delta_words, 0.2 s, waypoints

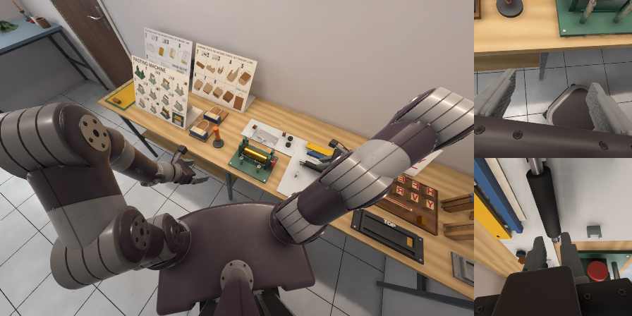R 395 650 351, -28 90 33, -49 17 -86, 22. L -166 610 297, 44 79 43, 71 -1 -70, 94. Base. Camera 741, 0 86 51, 100 0 0

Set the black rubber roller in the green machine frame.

R right 4 down 17 away 2 open 24 L right 0 B500500500
